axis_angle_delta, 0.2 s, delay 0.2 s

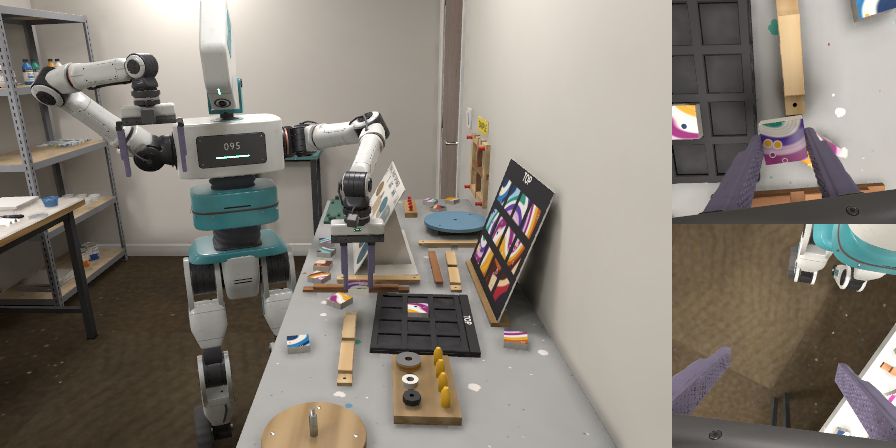R 306 -212 368, 0 0 -100, 0 100 0, 128. L 576 247 82, 0 -1 -100, -29 -96 1, 50. Base. Camera 1725 -128 633, -92 26 -31, 28 96 -4

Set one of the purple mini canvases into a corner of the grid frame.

right position: 0.0 0.0 0.0
left position: -0.8 5.2 -0.2; rotation: 0.01 0.00 1.00 38.2; gripper: 4.4
base: 0.0 0.0 0.0
